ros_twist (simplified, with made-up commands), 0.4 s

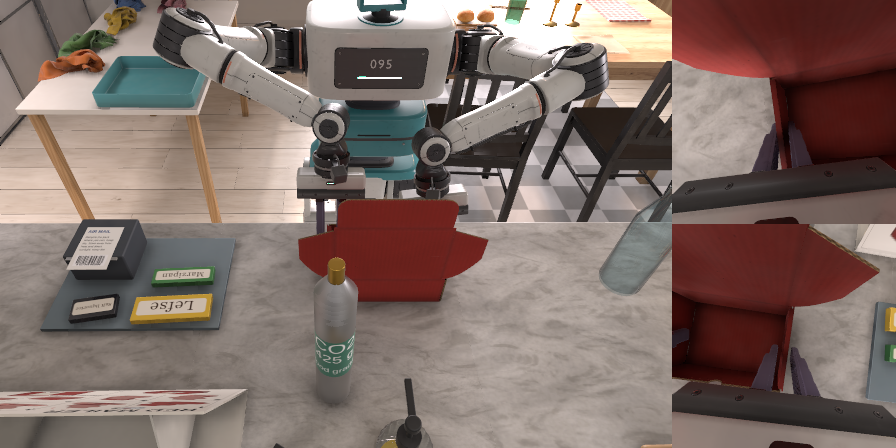R 464 -113 78, 27 0 -96, -1 -100 0, 24. L 471 111 36, 26 15 -95, 0 -99 -15, 16. Base. Camera 1107 -128 776, -71 3 -70, 2 100 2

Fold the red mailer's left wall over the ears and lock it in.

right_twist: {linear: {x: 0.004, y: 0.068, z: 0.075}, angular: {x: 0.07, y: 0.04, z: 0.00}}
right_gripper: {position: 0.020}
left_twist: {linear: {x: 0.000, y: 0.000, z: 0.000}, angular: {x: 0.00, y: 0.00, z: 0.00}}
left_gripper: {position: 0.014}
cmd_vel: {linear: {x: 0.000, y: 0.000}, angular: {z: 0.000}}
